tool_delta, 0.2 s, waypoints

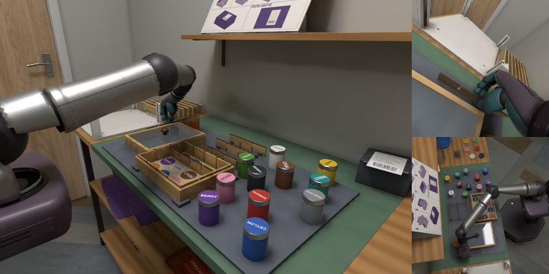R -162 344 1053, 0 100 0, -65 0 76, 11, tips 15 34 125, 24 60 125, 6 60 125, -10 40 66, -21 39 60. Base. Camera 394, 0 37 93, 100 1 0

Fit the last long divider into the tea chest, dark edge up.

R500500507500500500499t500500500i500500500m500500500l500500500 B500500500
